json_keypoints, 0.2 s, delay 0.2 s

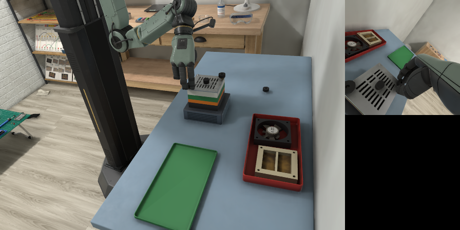R 471 -109 153, 0 0 -100, 32 -95 0, 17, tips 20 37 149, 31 73 151, 8 74 150, -13 50 73. Camera 876 -818 623, -46 66 -60, 86 50 -12
{"arm": {"points": [470.9, -109.3, 272.7, 465.2, -91.3, 152.7, 477.1, -126.7, 152.7], "thumb": [19.6, 36.7, 148.9], "index": [31.1, 73.0, 150.6], "middle": [7.9, 73.5, 150.3], "ring": [-13.2, 49.7, 72.8]}}

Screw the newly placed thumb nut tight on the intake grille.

{"arm": {"points": [471.3, -109.3, 272.6, 460.7, -93.0, 152.7, 481.6, -125.0, 152.6], "thumb": [19.6, 36.7, 149.6], "index": [31.2, 74.0, 150.8], "middle": [7.8, 74.3, 150.3], "ring": [-13.2, 50.3, 72.3]}}
